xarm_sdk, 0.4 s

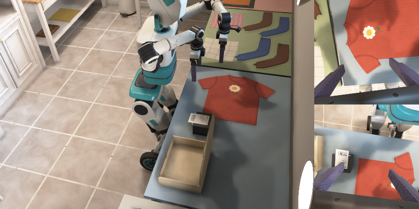R 314 -216 311, 2 1 -100, 6 100 1, 128. L 436 60 249, 0 0 -100, 0 -100 0, 128. Base. Camera 508 -1650 1452, -22 69 -69, 97 23 -7
right.set_servo_cartesian([313.7, -215.9, 311.3, 179.2, 0.9, 176.3])
right.set_gripper_position(850)
left.set_servo_cartesian([436.5, 60.5, 248.8, 180.0, 0.0, 0.0])
left.set_gripper_position(850)
base.move(0.0, 0.0, 0.0)

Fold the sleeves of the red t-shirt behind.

right.set_servo_cartesian([320.4, -251.0, 320.8, 175.6, 2.4, 163.1])
left.set_servo_cartesian([436.3, 60.4, 248.9, 180.0, 0.0, 0.0])
base.move(-0.1, 0.0, 0.0)
